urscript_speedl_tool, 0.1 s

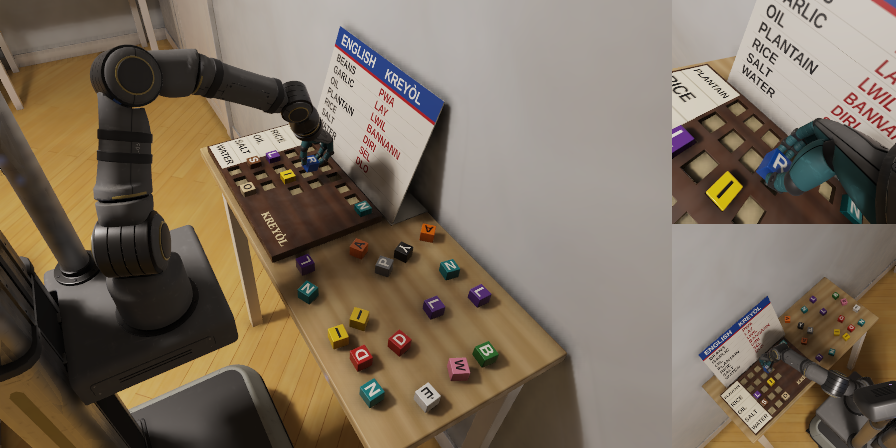R -59 673 919, -30 95 7, 81 21 55, 26, tips 11 21 105, 18 59 105, 3 60 105. Base. Camera 755, 0 69 72, 100 0 0

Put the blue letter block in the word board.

speedl(in_tool([0.024, 0.018, 0.068, -0.08, 0.04, 0.07]), a=5)
rq_move(219)
set_thumb([0.000, 0.000, 0.000])
set_index([0.000, 0.000, 0.000])
set_middle([0.000, 0.000, 0.000])
set_base([0.000, 0.000, 0.00])
